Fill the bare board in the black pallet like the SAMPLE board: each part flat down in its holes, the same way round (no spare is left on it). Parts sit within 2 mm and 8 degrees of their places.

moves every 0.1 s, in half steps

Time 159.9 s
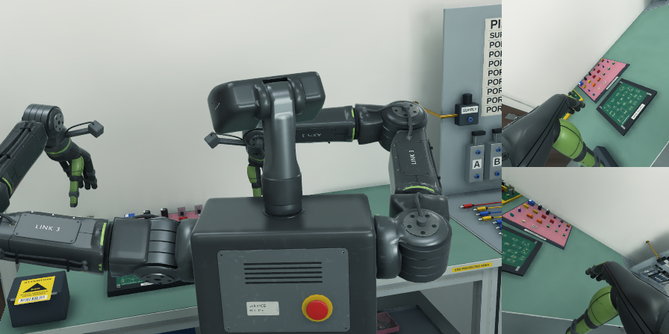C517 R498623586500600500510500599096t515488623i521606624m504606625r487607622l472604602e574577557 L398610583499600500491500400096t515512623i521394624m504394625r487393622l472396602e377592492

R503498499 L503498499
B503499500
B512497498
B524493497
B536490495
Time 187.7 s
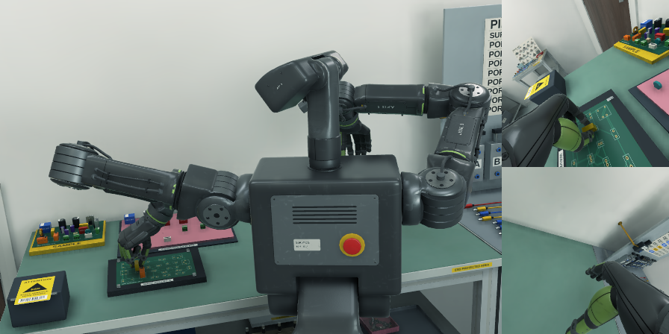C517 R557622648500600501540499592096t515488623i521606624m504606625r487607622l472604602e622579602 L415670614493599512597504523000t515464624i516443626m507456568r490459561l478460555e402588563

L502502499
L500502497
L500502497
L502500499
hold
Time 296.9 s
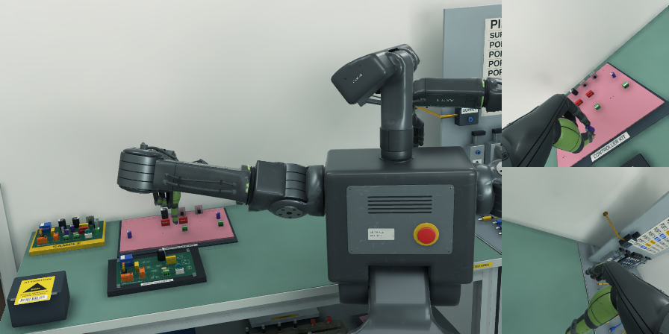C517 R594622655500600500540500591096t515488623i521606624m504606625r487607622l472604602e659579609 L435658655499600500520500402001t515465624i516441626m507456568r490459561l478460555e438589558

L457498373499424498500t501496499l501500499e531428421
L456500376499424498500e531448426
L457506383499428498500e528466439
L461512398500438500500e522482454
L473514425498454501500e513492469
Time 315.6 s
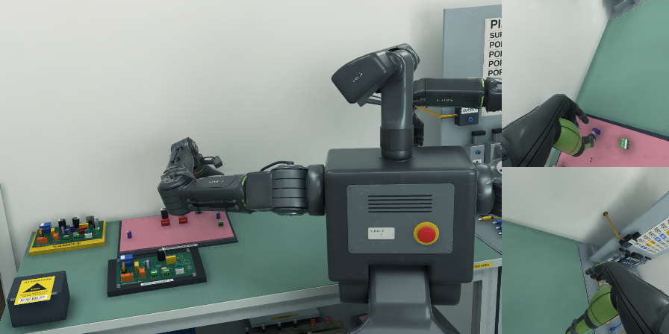C517 R594623655500600500540500591096t515488623i521606624m504606625r487607622l472604602e659579609 L463664697500600500443499418011t515472624i516435625m506457574r491460566l479461559e450622605

hold
hold
hold
L502506499
L502514499e501500502
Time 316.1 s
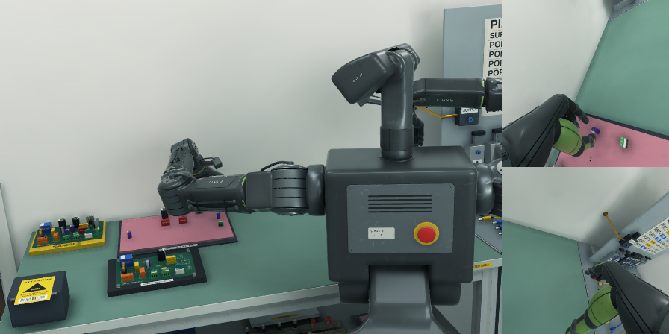C517 R594622655500600500540500591096t515488623i521606624m504606625r487607622l472604602e659579609 L463665697500600500443499418011t515472624i516435625m506457574r491460566l479461559e450622604

L503518497
L502518499
L503518497
L503514497
L503508497
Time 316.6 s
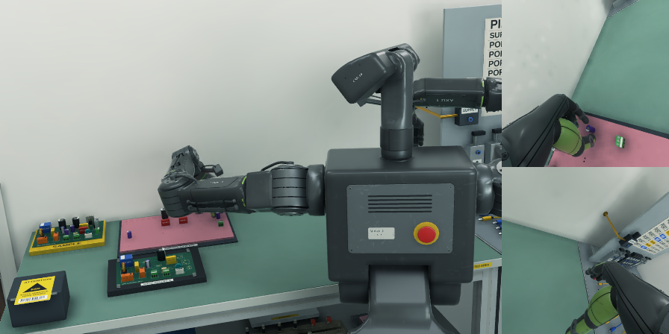C517 R594622655500600500540500591096t515488623i521606624m504606625r487607622l472604602e659579609 L463671697500600500443499418011t515472624i516435625m506457574r491460566l479461559e450623604

L502504499
hold
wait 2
Lt500495500i500503500
hold
Lt500495500i500504500
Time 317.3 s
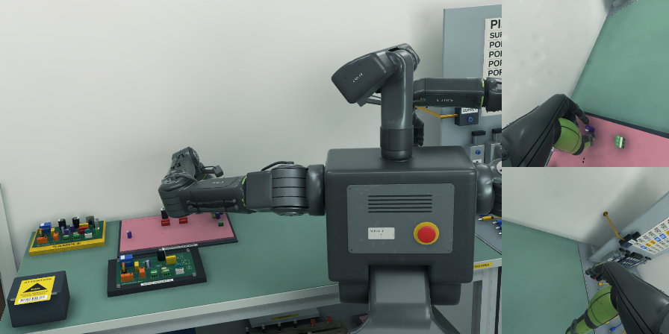C517 R594622655500600500540500591096t515488623i521606624m504606625r487607622l472604602e659579609 L463671697500600500443499418007t515468624i516437625m506457574r491460566l479461559e450623604

Lt500495500i500504500
Lt500496500i500504500
Lt499495500i500504500
Lt500498499i500501499
Lt500496498i500503498m500500498r499499498l500500498
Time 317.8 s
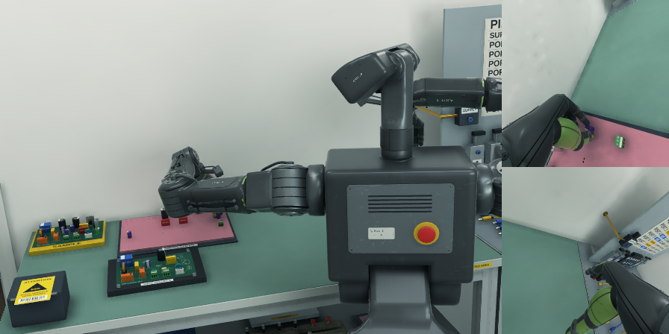C517 R594622655500600500540500591096t515488623i521606624m504606625r487607622l472604602e659579609 L463671697500600500443499418001t515464625i516440626m506457574r491460566l479461559e450623604

Lm500500497r500500497
L503496497t501495499i501505500r500500497l501500497
L503488497i501505500m500500497r500500497l501499498
L500476497
L499458496
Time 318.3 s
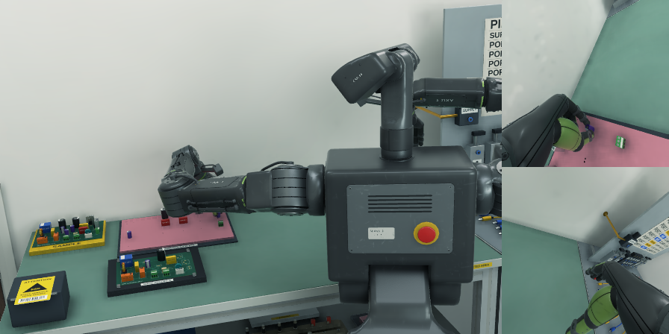C517 R594623655500600500540500591096t515488623i521606624m504606625r487607622l472604602e659579609 L463669697500600500443499418000t515464625i516440626m506457570r490460562l479460556e450623604

L499436493500496500500
L495434481500482500500
L487456464500462500500
L477478446500444500500
L473492432500432500500
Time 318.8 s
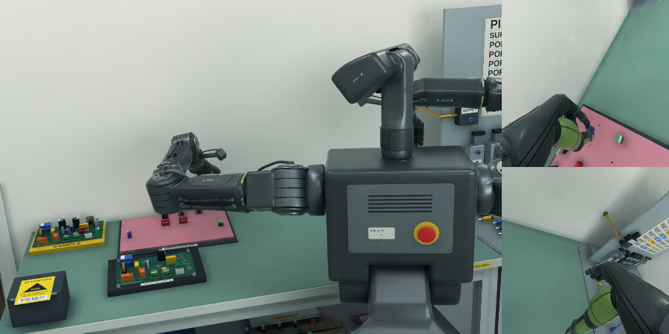C517 R594623655500600500540500591096t515488623i521606624m504606625r487607622l472604602e659579609 L460658690499600500466499406000t515464625i516440626m506457569r490460561l479460556e443616594

L471496426500424500500
L473498425499420498500
L473498425499420498500
L471498426499420498500
L469496427500420500500
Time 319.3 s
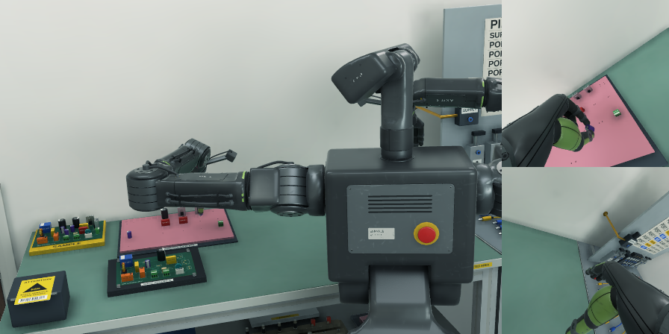C517 R594622655500600500540500591096t515488623i521606624m504606625r487607622l472604602e659579609 L452658670500600500537500407000t515464625i516440626m506457569r490460561l479460556e437607574

L468496425498420501500
L470498424497418500500
L470498424497418500500e497498487
L468498425497420500500e499502493
L468498425497420500500
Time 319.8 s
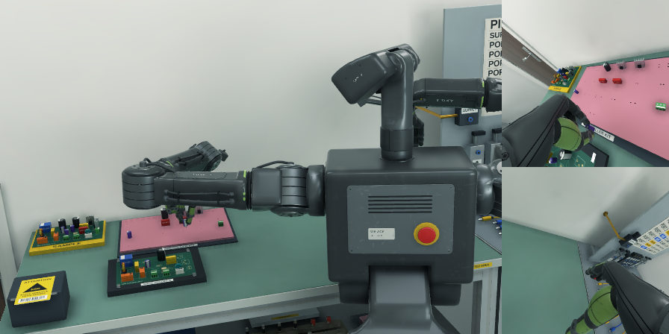C517 R594623655500600500540500591096t515488623i521606624m504606625r487607622l472604602e659579609 L443657650500600500590500456000t515464625i516440626m506457569r490460561l479460556e436604568

L470498424497418500500
L471498423497418500500
L470498424497420500500
L470498424497420500500
L470500424497418500500
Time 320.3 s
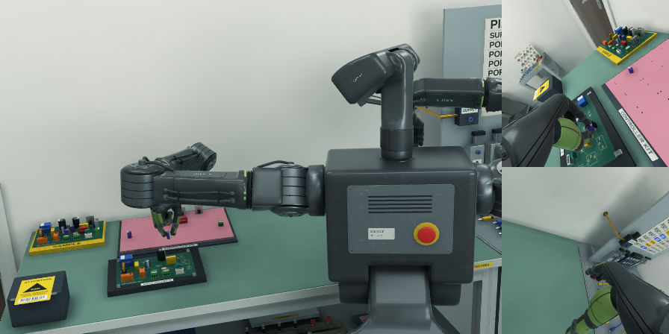C517 R594622655500600500540500591096t515488623i521606624m504606625r487607622l472604602e659579609 L434657631500600501596500528000t515464625i516440626m506457569r490460561l479460556e436602565

L470502424497418500500
L472506430499424498500
L475512438499434498500
L482514453499450498500e502482490
L490508472499470498500e502482493
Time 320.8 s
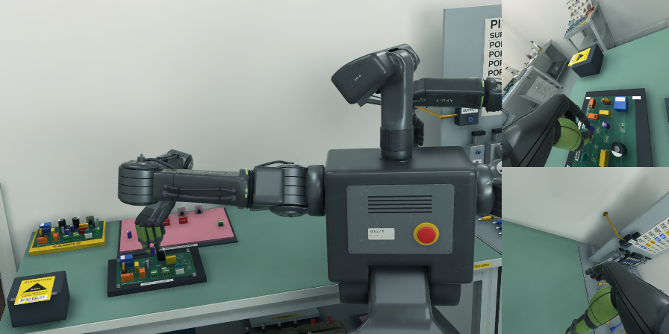C517 R594622655500600500540499591096t515488623i521606624m504606625r487607622l472604602e659579609 L427660614500600500560500580000t515464625i516440626m506457569r490460561l479460556e436598561

L497502487499486498500e501492502
Le501496504
hold
hold
hold
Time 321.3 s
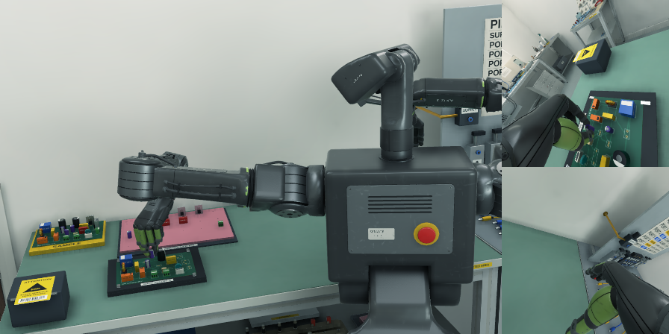C517 R594623655500600500540500591096t515488623i521606624m504606625r487607622l472604602e659579609 L426661612501600500555500584000t515464625i516440626m506457569r490460561l479460556e437596561

L503508497498498504500
L504518499
L506522501497498505500
L504522499497496505500
L504520499
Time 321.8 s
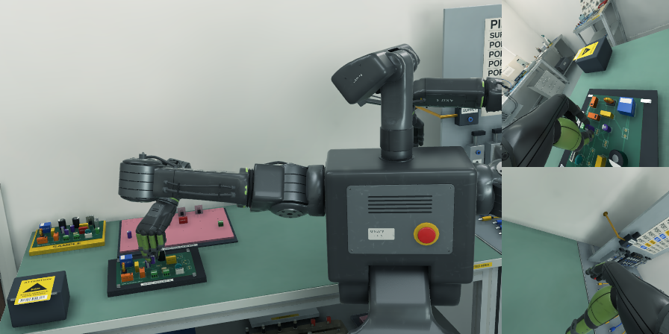C517 R594622655500600500540499591096t515488623i521606624m504606625r487607622l472604602e659579609 L427666612497600498553504585000t515464625i516440626m506457569r490460561l479460556e436598563

L503516497
L502510499
L502506499
hold
hold
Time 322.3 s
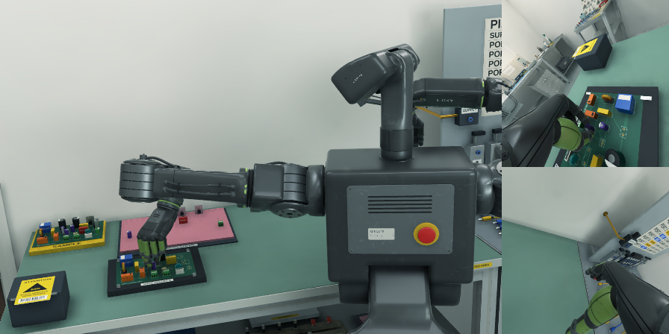C517 R594622655500600500540499591096t515488623i521606624m504606625r487607622l472604602e659579609 L427669612497600497553504585000t515464625i516440626m506457569r490460561l479460556e436599564

hold
L502498499498500501500
L502498499498500504500
L502500499
L502500499
L502502499
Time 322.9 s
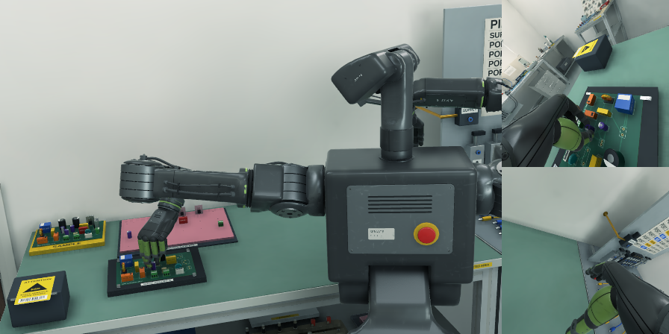C517 R594622655500600500540500591096t515488623i521606624m504606625r487607622l472604602e659579609 L427669612495600496552505585000t515464625i516440626m506457569r490460561l479460556e436599565

L502502499
L502502499
L502502499
hold
hold
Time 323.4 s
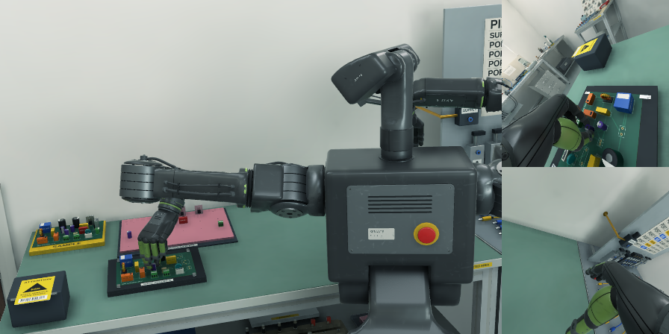C517 R594622655500600500540500591096t515488623i521606624m504606625r487607622l472604602e659579609 L427670612495600496552506585000t515464625i516440626m506457569r490460561l479460556e436600566

hold
Lt501498499i500502499
Lt500499500i500501500
Lt500502500i500498500
Lt500504500i500496500
Lt500508500i500493500m500500501r500500501l500500501
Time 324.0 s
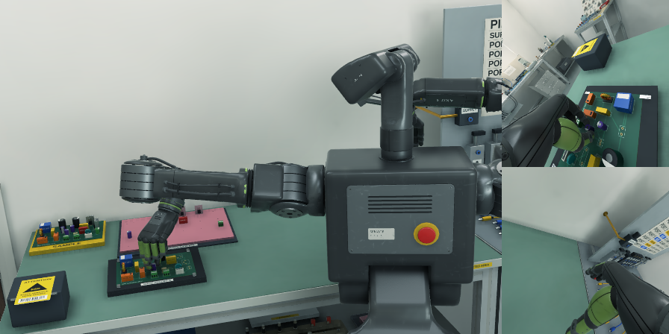C517 R594622655500600500540499591096t515488623i521606624m504606625r487607622l472604602e659579609 L427670612495600496552505585004t515466625i516438626m506457569r490460561l479460556e436600566

Li499495500m500500502r500500502l500500502
Lt500504500i499498500m500500502l500501502
Lm500500502r500500502l500500502
L502492499m500500502r500500502l500500502
L502482499m500500502r500500502
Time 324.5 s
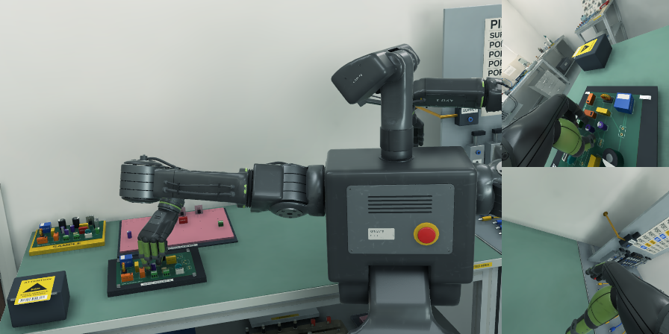C517 R594622655500600500540500591096t515488623i521606624m504606625r487607622l472604602e659579609 L427670612495600496552505585012t515472625i515434626m506457572r490460565l479460559e436600565

L501466502500502500500m500500502
L499450506500506500500
L491450520500518500500
L480468545500538497500
L470486568500554497500
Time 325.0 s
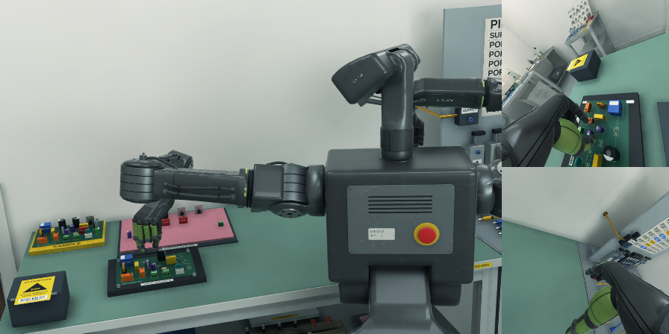C517 R594622655500600500540499591096t515488623i521606624m504606625r487607622l472604602e659579609 L424660617496600497565505576012t515472625i515434626m506457574r490460566l479460559e436599565

L463496581502566499500
L459500590503574497500
L456498592503578497500
L457498594502578499500
L457498594502578499500
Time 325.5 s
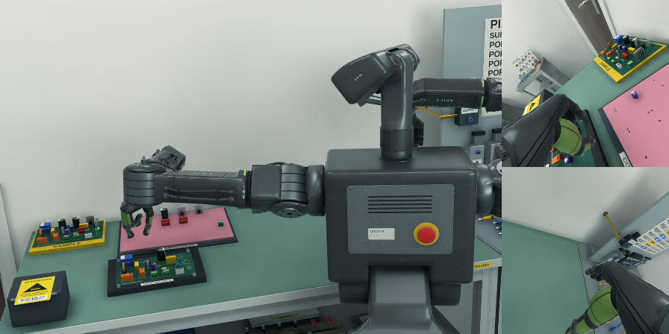C517 R594622655500600500540499591096t515488623i521606624m504606625r487607622l472604602e659579609 L412660644498600499599502514012t515472625i515434626m506457574r490460566l479460559e437603571

L457500594502578499500
L457502594502578499500
L459508587502574499500
L463512579504566499500
L472514558503548500500
